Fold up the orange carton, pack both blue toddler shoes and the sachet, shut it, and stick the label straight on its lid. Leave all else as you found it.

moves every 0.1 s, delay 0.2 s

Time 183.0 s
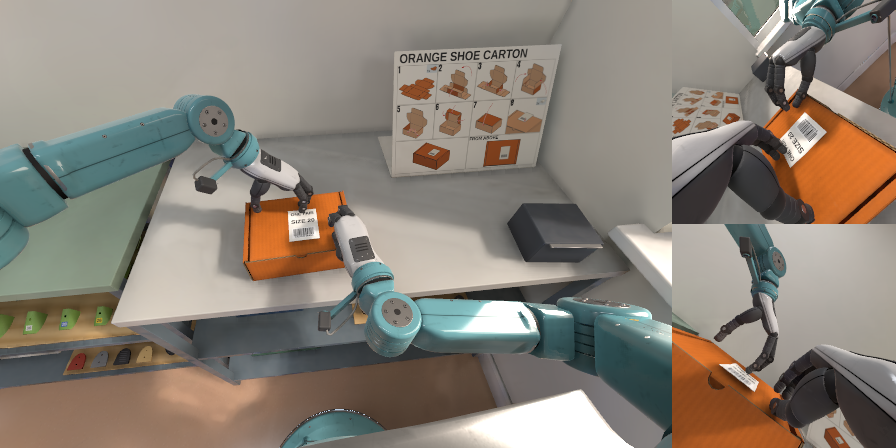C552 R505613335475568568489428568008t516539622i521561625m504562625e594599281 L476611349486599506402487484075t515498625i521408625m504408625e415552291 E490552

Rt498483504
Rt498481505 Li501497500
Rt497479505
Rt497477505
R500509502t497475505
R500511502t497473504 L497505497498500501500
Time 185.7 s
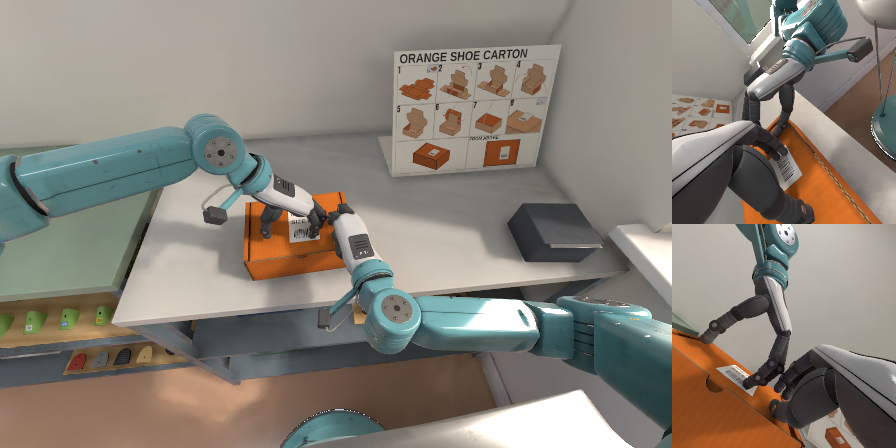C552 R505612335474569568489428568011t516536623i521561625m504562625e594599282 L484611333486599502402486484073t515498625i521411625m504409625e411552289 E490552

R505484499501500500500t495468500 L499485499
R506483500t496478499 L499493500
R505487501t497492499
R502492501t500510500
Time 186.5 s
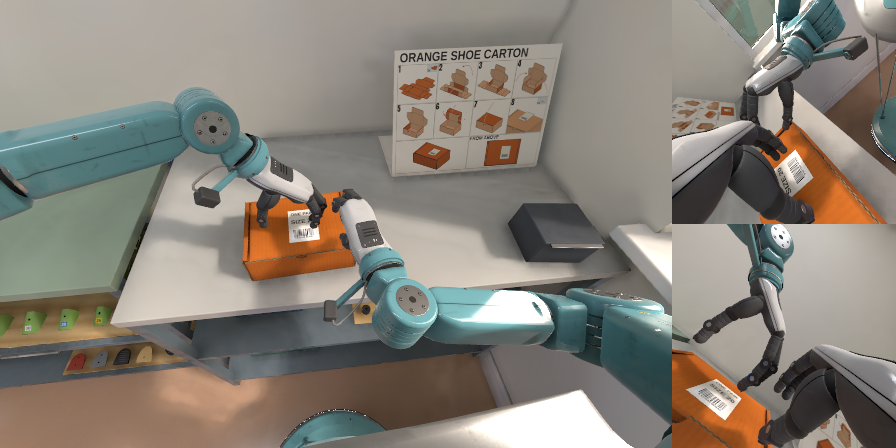C552 R507602335474566570489426566036t512511626i521561625m504562625e596597283 L483603333485599502402486484075t515498625i521408625m504409626e410547288 E490552

hold
R500501500t500502500
L501501499
R500501500
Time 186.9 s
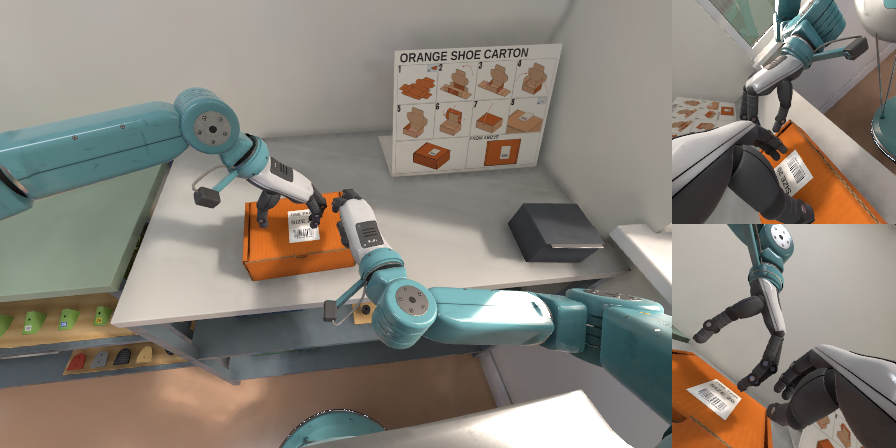C552 R507602335474566570489426566016t515531625i521561625m504562625e596597283 L483603333485599502402486484075t515498625i521408625m504409626e410547288 E490552

hold
hold
R512490504t500498500i500503500m500502500 L487495499498500500500t500503500i500497500m500496500
R525481509t500492500i500508500m500508500e525480504 L473490497497500499500t500509500i500491500m500491500
R536480517501500500500t500487500i500514500m500513500e536471503 L461487496497499499500t500513499i500487499m500486500
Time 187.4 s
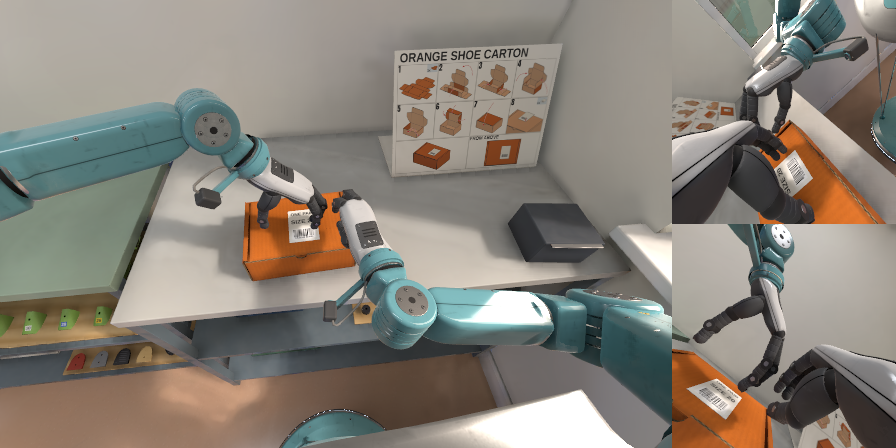C552 R507603335474566570489426566015t515532625i521561625m504562625e596597283 L484603333485599502402486484075t515498625i521408625m504409626e410547288 E490552

R542485524t500483500i500517500m500515500 L456489496t500510498
R545489529t500482500i500518500m500516500 L453490497
R544490529t500481500i500518500m500518500 L452491496
R537491524t500481500i500518500m500519500 L452492496e476495478
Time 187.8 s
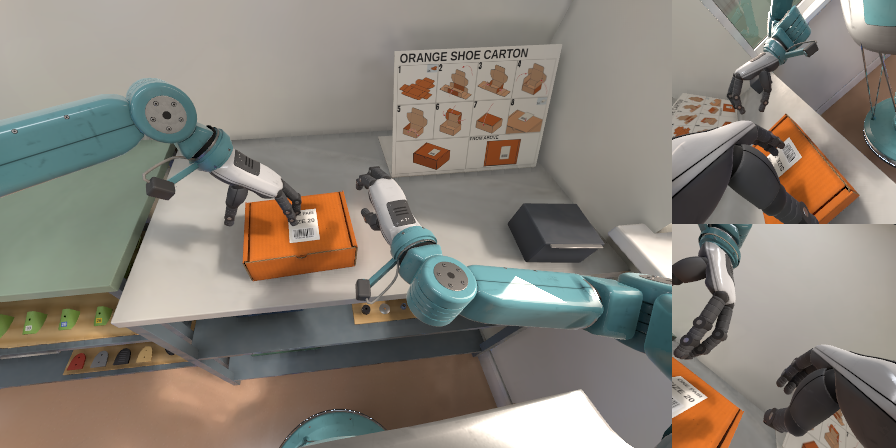C552 R519596340474566571489425566034t515523625i521572625m504572625e609586283 L472599331486599498402486484096t515508624i522396625m504397626e400546282 E490552

R528493518t500484500i500516500m500519500 L452492497e479494479
R515496510t500485498i500511499m500516499 L452492498e482495480
R506499504i500508498 L455493497e485497482
Rm500504500 L462494497e488497485
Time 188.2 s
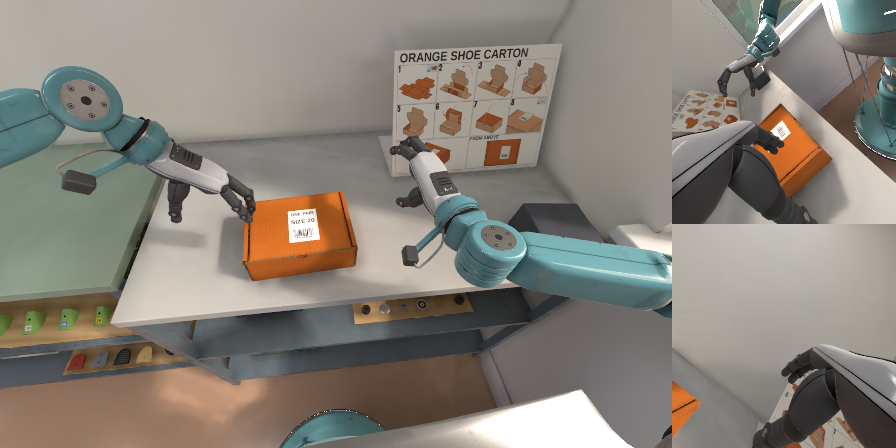C552 R536592352474566570489425566085t515497625i521598626m504597626e622573280 L449595330486599498402486484096t515512623i522394624m504394626e390544273 E490552

Rm500501500 L472495498
L485497499
L495499500
hold
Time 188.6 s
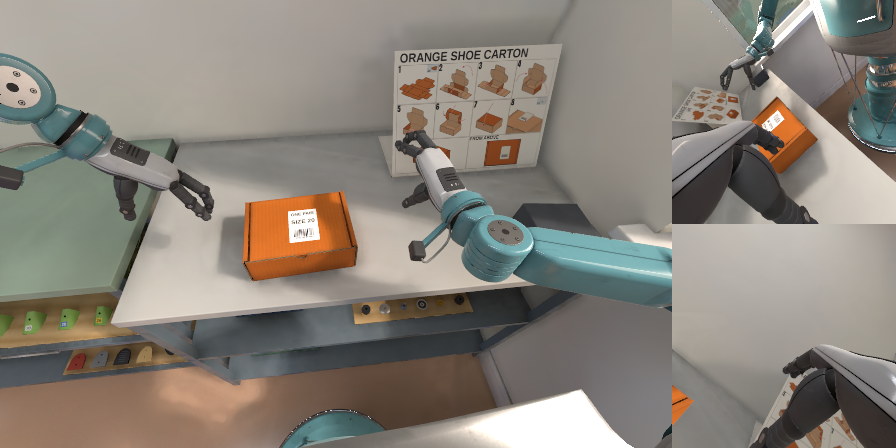C552 R538591353474566571489425566096t515488623i521601626m504606625e623572280 L433592329487599498402486484096t515512623i522394624m504394626e384543266 E490552

hold
hold
hold
hold
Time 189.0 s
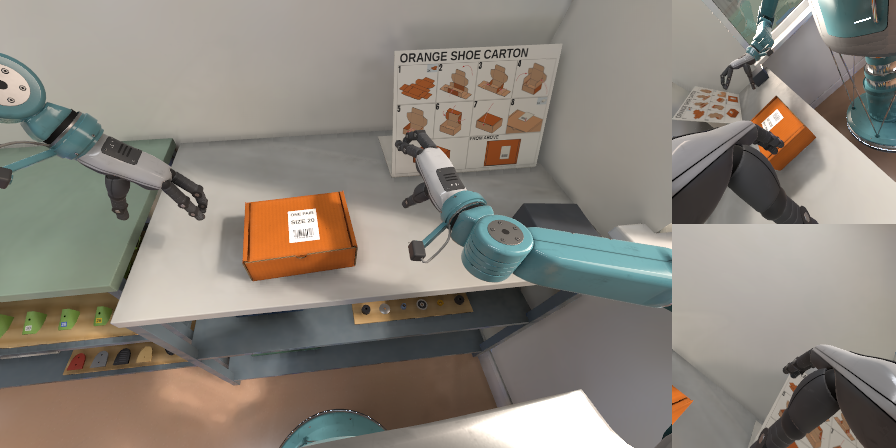C552 R538591353474566571489425566096t515488623i521602626m504606625e623572280 L432592328486599498402486484096t515512623i522394624m504394626e384543265 E490552

hold
hold
hold
hold
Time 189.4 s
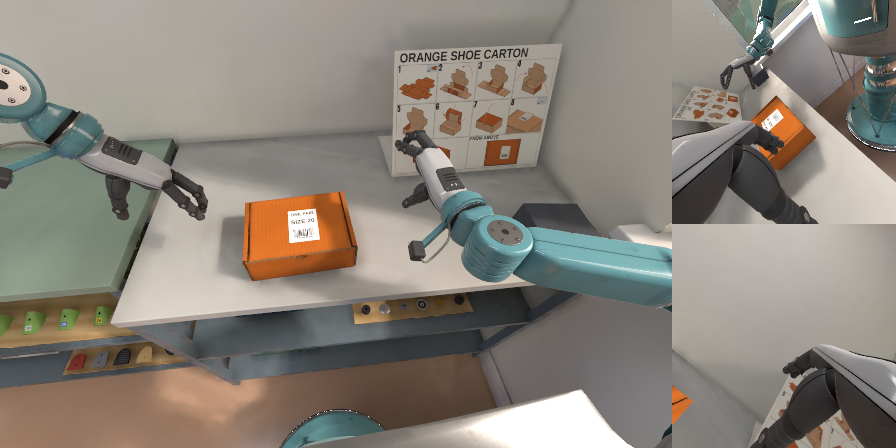C552 R538591353474566571489425566096t515488623i521602626m504606625e623572280 L432592328486599498402486484096t515512623i522394624m504394626e384543265 E490552

hold
hold
hold
hold
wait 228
done
